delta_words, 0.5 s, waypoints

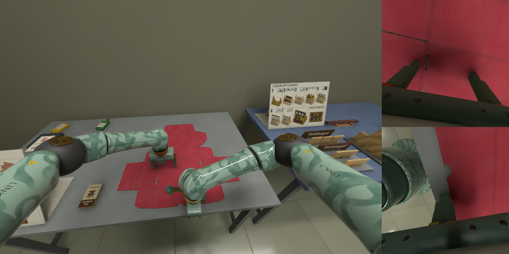R 7 591 187, -1 100 0, -8 0 100, 0. L -138 588 381, 0 100 0, 100 0 8, 100. Base. Camera 603, 0 64 76, 100 0 0

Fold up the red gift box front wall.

R up 12 away 11 tipaway 0 L left 1 down 12 near 1 tipaway 0 open 1 B500500500
